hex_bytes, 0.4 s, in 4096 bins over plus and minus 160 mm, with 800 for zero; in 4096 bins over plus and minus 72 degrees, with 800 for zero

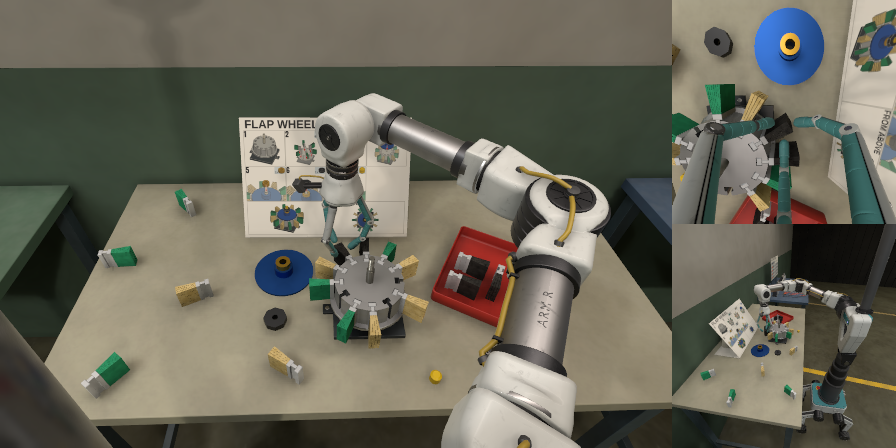R 15 649 604, 0 100 0, 47 0 88, 33, tips 0 -23 200, 20 12 200, -19 12 199. Base. Camera 752, 1 69 72, 100 -1 0

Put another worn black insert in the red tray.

7FA8008748057F9802D02800800800800800800800800800800800800
